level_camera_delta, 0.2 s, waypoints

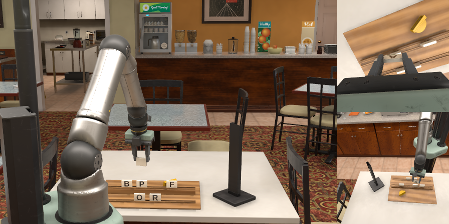R -113 574 1700, 5 98 17, 95 0 -30, 43. Base. Camera 729, 0 22 98, 100 1 0

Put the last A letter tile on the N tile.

R546472493499509501489 B500500500
